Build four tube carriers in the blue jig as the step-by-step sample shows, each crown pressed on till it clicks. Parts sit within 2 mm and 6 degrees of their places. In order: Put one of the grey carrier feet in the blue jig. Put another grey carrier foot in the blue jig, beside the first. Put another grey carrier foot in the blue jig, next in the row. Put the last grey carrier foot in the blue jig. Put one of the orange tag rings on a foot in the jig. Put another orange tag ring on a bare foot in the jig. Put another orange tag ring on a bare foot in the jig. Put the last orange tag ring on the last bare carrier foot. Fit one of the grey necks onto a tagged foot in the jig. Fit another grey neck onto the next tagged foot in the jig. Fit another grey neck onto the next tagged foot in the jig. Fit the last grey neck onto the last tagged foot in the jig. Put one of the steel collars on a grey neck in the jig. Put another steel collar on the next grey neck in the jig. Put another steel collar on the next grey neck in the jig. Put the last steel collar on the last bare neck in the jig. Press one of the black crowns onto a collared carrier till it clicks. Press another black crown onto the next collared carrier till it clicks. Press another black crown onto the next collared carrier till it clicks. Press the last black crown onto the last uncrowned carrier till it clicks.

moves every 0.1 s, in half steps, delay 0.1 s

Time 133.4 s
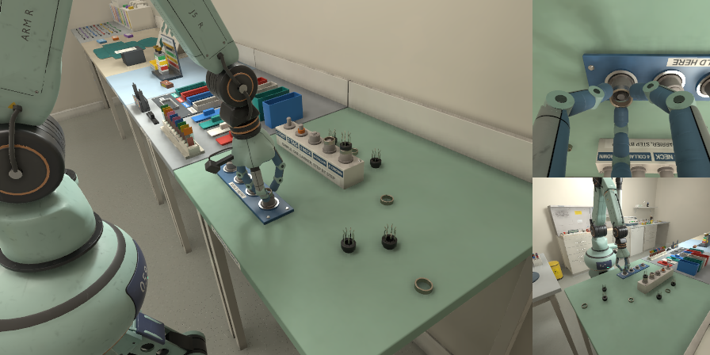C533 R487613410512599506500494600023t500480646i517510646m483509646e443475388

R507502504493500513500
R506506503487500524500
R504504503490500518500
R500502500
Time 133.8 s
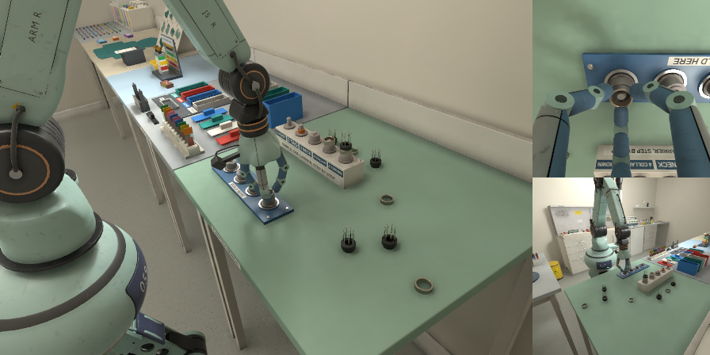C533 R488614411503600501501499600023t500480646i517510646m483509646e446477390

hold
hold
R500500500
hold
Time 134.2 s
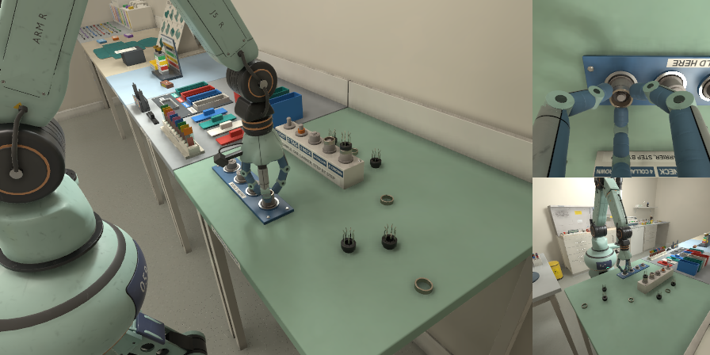C533 R488614411500600500501500600023t500480646i517509646m483509646e447478390

Rt500505498i495497498m505497498
Rt500502499i498499499m502499499
Rt500499500i501501500m499501500
Rt500497500i503501500m497502500
Rt500495500i504502500m496502500
hold
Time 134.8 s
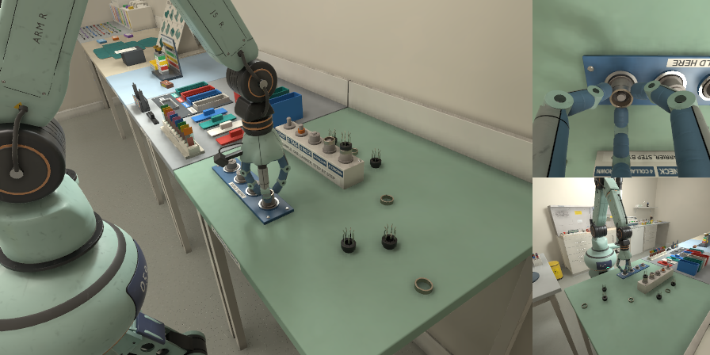C533 R488614411500600500501500600026t500479646i518511646m482510646e447478390

Rt500496500m497502500
Ri502501500
R500498500m498501500
R503486496
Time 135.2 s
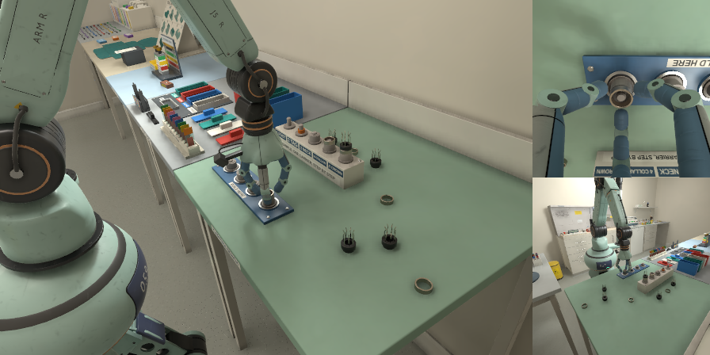C533 R488614411500600500501500600035t500474646i522512646m478513646e447478390

R508470491
R525462474
R543464456
R559472438
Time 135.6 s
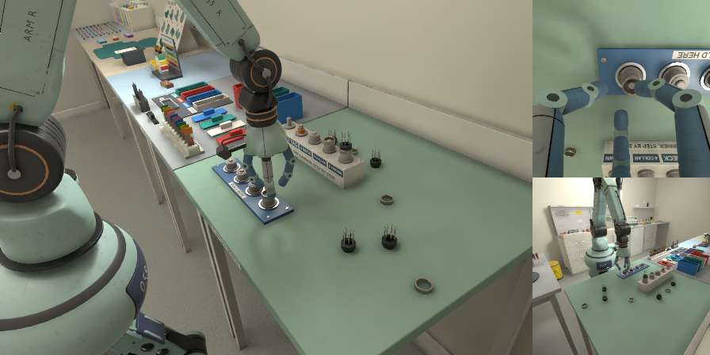C533 R491608407500600500501500600036t500474646i523513646m477513646e444475388

R571478430
R574486425
R574492425
R574496423
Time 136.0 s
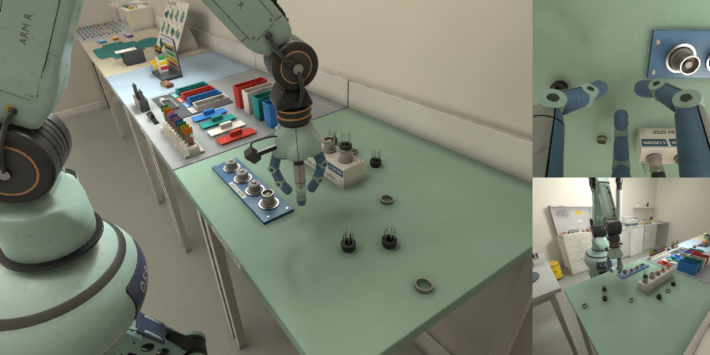C533 R506603392500600501501499600036t500474646i523513646m477513646e448476382

R576500423
R574504425
R574506427
R574510427
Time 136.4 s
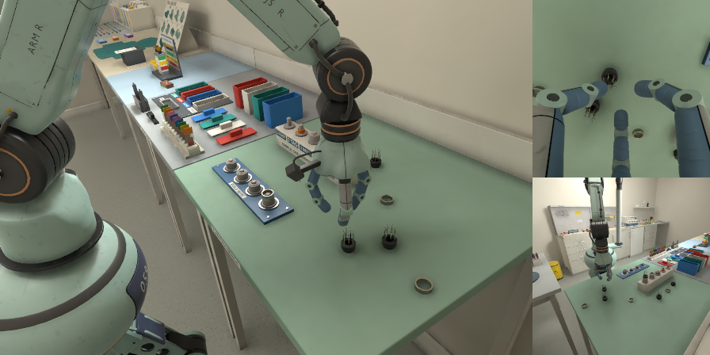C533 R523603375499600501501499600036t500474646i523513646m477513646e457482376

R574514425
R572520424
R569524428
R563530439
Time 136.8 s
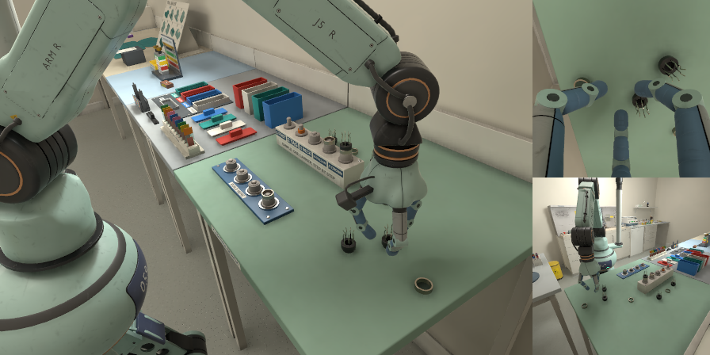C533 R539607358499600501501499600036t500474646i523513646m477513646e469492368

R550536451
R533536466
R518532481
R507518493
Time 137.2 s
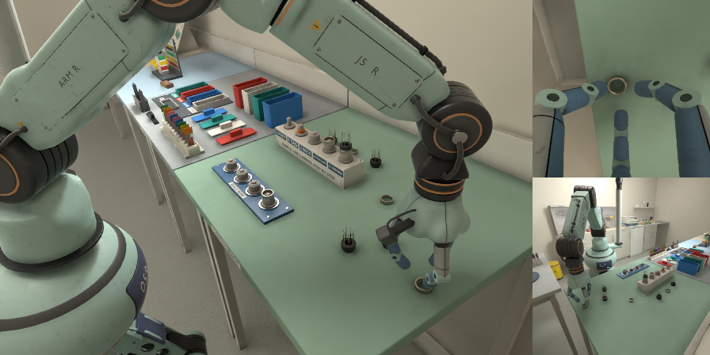C533 R549614349499600500501500600036t500474646i523513646m477513646e477504362

hold
R500500500
hold
R500504500
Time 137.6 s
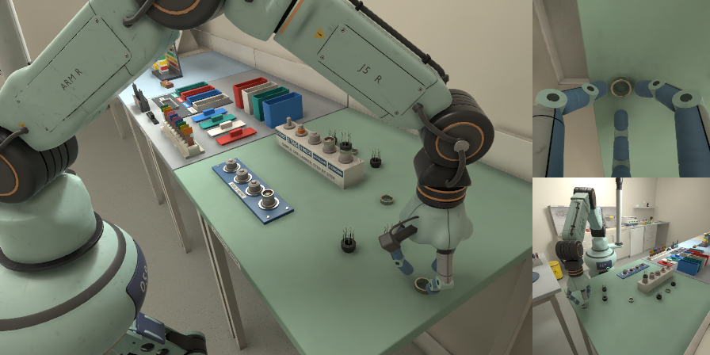C533 R549616348500600500501500600036t500474646i523513646m477513646e479506362

R500518502
R500532502
R500530500
R502518498
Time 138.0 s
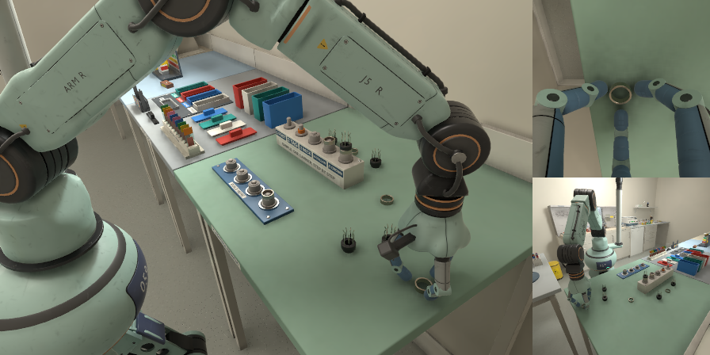C533 R549620348500600500501500600036t500474646i523513646m477513646e480507362

R500508500
Ri500501501
Rm500500501
Rt500504501i497499501m503498501
hold
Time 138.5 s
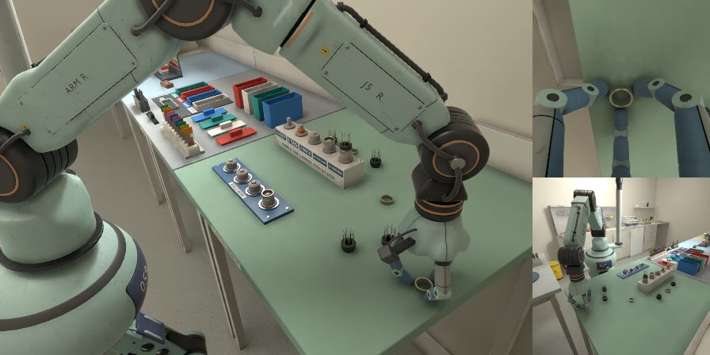C533 R550621348500600500501500600036t500474646i522512646m477513646e480508362

Rt500505500i496498500m505498500
Rt500506500i495498500m505497500
Rt500506500i495497500m505497500
Rt500505500m505497500
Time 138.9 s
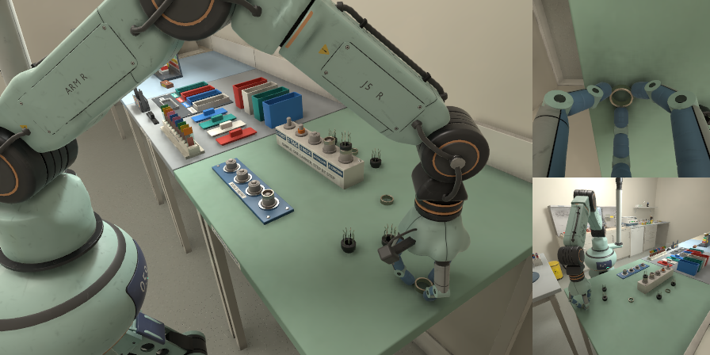C533 R550621348500600500501500600026t500480647i518511647m482510647e480508362

Rt500502499i498499499m503499499
Rt500505497i494496496m507496496
R498504500t500507496i491495495m509495495
R498492500
R497476504
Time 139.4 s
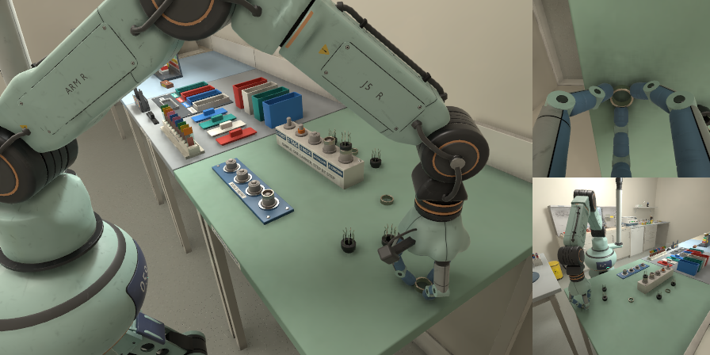C533 R549621348500600500501500600023t500481646i517510646m483510646e480508362

R485458515
R471450533
R451454553
R437460571
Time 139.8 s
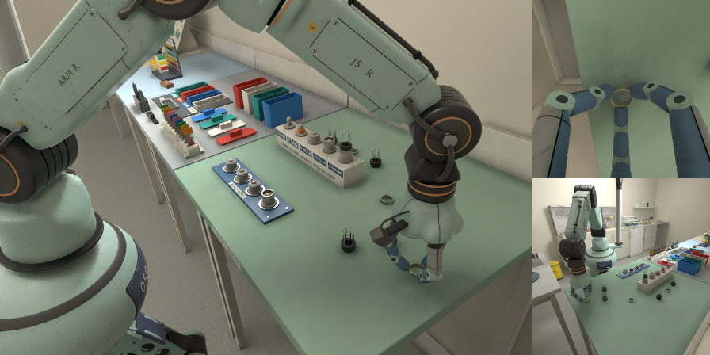C533 R546614352500600500501500600023t500481646i517510646m483510646e476502364

R430470578
R427478581
R425486581
R425490581
